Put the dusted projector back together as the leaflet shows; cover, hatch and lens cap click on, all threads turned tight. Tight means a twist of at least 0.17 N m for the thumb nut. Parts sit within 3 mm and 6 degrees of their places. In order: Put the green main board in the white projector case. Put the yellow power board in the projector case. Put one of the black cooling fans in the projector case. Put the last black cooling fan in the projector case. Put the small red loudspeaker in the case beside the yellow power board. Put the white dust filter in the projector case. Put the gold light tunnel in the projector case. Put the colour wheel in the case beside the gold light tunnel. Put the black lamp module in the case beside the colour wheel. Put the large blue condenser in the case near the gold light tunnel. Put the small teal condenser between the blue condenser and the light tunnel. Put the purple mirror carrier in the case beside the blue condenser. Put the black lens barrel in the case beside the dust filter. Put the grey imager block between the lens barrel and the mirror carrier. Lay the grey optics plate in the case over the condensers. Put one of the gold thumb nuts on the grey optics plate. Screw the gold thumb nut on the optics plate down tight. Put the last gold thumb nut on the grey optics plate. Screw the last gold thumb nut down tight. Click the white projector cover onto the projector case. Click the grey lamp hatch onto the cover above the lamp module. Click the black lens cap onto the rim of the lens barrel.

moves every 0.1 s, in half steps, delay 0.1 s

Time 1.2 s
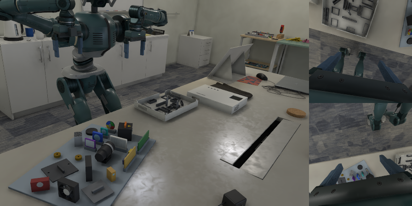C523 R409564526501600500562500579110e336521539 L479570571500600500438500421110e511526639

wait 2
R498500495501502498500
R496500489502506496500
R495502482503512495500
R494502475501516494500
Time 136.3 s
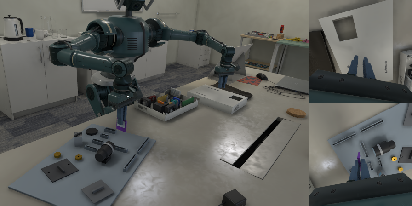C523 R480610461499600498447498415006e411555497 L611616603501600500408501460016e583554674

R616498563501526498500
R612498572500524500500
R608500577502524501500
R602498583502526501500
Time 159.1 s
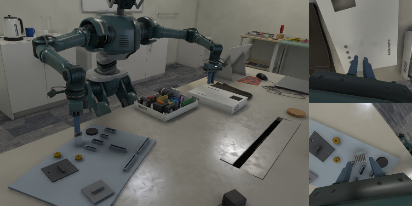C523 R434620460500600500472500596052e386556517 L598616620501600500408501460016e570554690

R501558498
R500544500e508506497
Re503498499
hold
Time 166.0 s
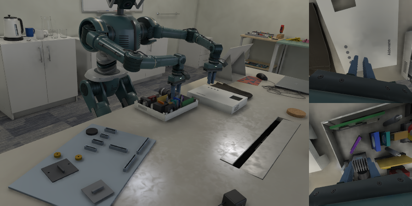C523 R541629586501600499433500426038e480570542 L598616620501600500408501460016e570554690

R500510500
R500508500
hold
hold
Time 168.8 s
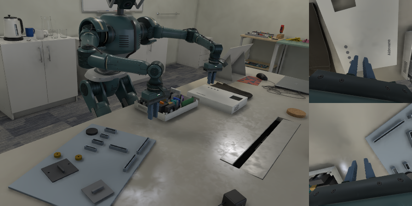C523 R505619490501600500431501427022e434560511 L598616620501600500408501460016e570554690

R399510415497502501497
R394510419
R392510425500500500500
R387510434
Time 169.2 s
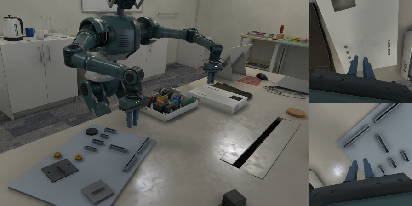C523 R484621472500600499431500428019e420560510 L598616620501600500408501460016e570554690

R383508439500502500500
R380508446
R375510450500502500527e435484511
R374510458e436484514
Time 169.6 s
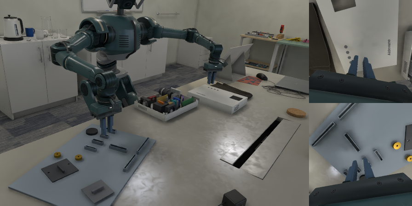C523 R459623459501600500430501428020e406559511 L598616620501600500408501460016e570554690

R382508464499500502495
R398508472499500502496
R428506479500500500496
R463502489500500500496
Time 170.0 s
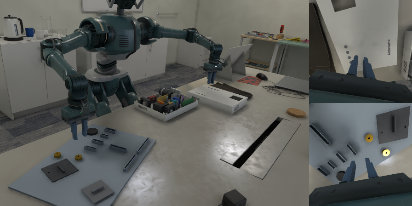C523 R436625452500600500430500429034e395557514 L598616620501600500408501460016e570554690

R491500496500500500496
R502500501500500500496
R502500501500500500496
R500500500499500502496
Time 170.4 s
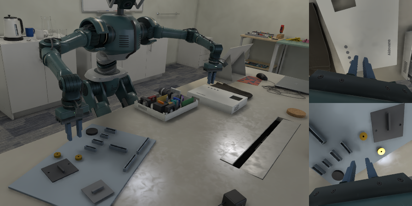C523 R434625452501600500430501428027e393557514 L598616620501600500408501460016e570554690

R500500500499500502496
R502500501500500500496
R502500501500500500497
R500500500
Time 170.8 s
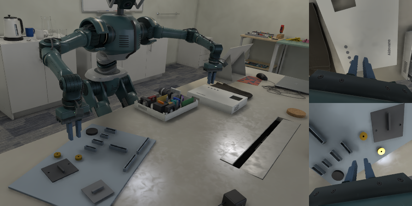C523 R434625452500600500430500428020e393557514 L598616620501600500408501460016e570554690

hold
B503497500
B507490500
B513482500
B518475499
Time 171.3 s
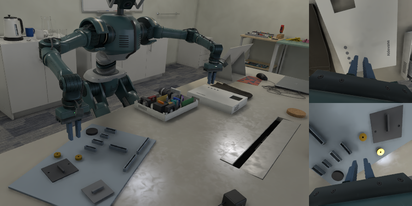C523 R434624450500600500430500428020e393557512 L598616618501600500408501460016e569554688

B522471499
B523468499
B524467500
B522469499
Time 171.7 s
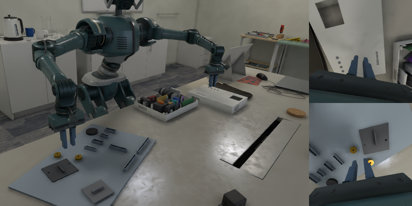C523 R432625435500600500430500429020e392557498 L597616603501600500408501460016e569554673

B519474499
B515480499
B509487500
hold
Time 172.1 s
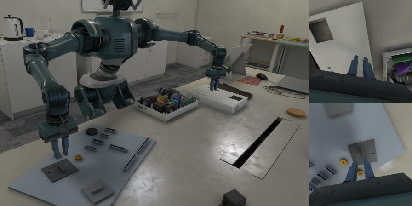C523 R431625421500600500430500429020e391557484 L596616589501600500408501460016e568554659

hold
hold
hold
hold
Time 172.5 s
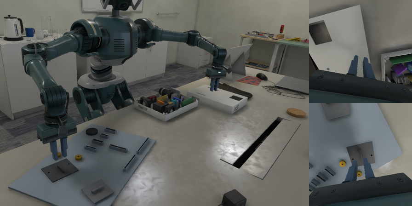C523 R431625420500600500430500429020e391557483 L596616588501600500408501460016e567554658

hold
hold
R503500495
R502500490
R504500491
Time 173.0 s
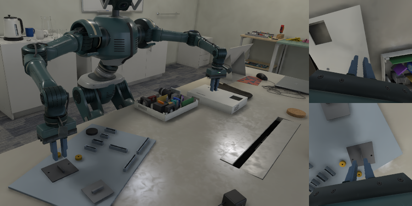C523 R431625420500600500430500429020e391557482 L596616587501600500408501460016e567554658

R502500496
hold
hold
hold
